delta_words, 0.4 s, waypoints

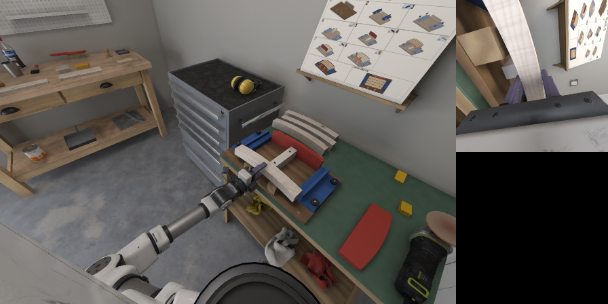R 144 570 473, 77 0 64, 0 -100 0, 37. Base. Head 22 45. Camera 662, 0 71 71, 100 0 0

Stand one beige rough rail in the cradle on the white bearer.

R right 8 up 1 away 6 tipaway 0 close 37 B500500500 E500500
